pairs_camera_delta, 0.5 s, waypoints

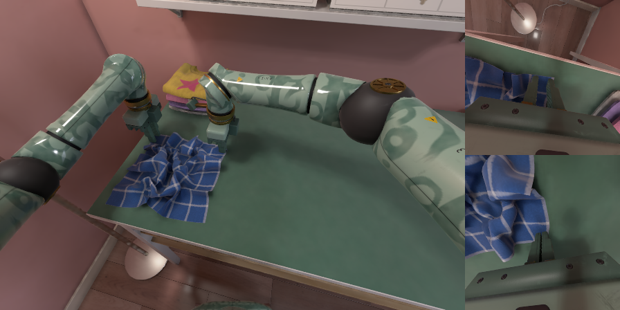R -30 -22 584, -1 62 79, 22 -77 60, 1. L -250 -62 613, -1 62 79, 21 -77 60, 18. Base. Head 0 52. Camera 458, 0 -62 -78

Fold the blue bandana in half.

R: position x=+0 y=+2 z=+3 rotation rx=+0.1 ry=-0.1 rz=-0.1 grip=-1 | L: position x=+0 y=+7 z=-4 rotation rx=+0.3 ry=-0.1 rz=-0.3 grip=+22 | base forward=+0 left=+0 turn_left=+0.0
